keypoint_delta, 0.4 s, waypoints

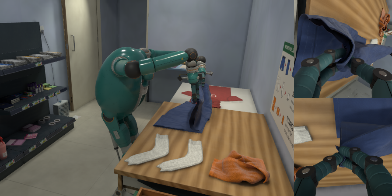R 274 415 1216, 20 98 0, 27 -6 96, 0, tips 0 -8 145, 12 2 147, -12 5 147. L 411 467 1631, -5 65 -76, -5 -76 -65, 0, tips 0 10 145, 12 -3 147, -12 -2 146. Base. Camera 1476, 1 33 94, 100 -3 0

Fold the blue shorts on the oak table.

R461531502499501520499498520t500525485i500479488m500480489 L475523510508499500507499500t500477487i500520489m500519490 B500500500
